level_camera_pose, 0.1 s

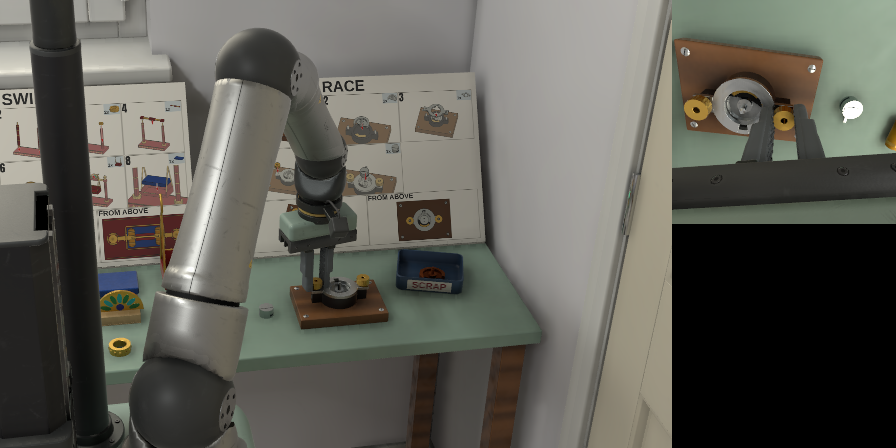R 7 939 1481, 0 100 0, -91 0 -42, 18. Camera 995, 2 49 87, 100 -4 0
R502735620500600500409500458018

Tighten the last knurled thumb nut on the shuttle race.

R502735620500600500400500507000
